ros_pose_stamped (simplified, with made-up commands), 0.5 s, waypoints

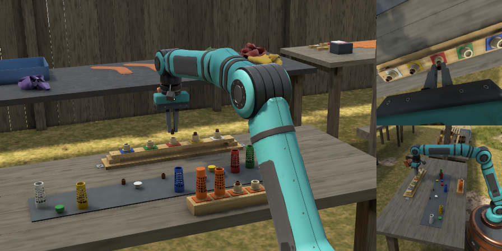R 887 150 97, 0 0 -100, 1 100 0, 11. Camera -786 497 634, 93 -22 -30, -24 -97 -3
pose: {position: {x: 0.8873, y: 0.1496, z: 0.0974}, orientation: {x: 0.003, y: 1.000, z: 0.002, w: 0.001}}
gripper: {position: 0.0112}

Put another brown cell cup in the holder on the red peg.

pose: {position: {x: 0.8888, y: 0.1490, z: 0.0810}, orientation: {x: 0.003, y: 1.000, z: 0.002, w: 0.001}}
gripper: {position: 0.0091}
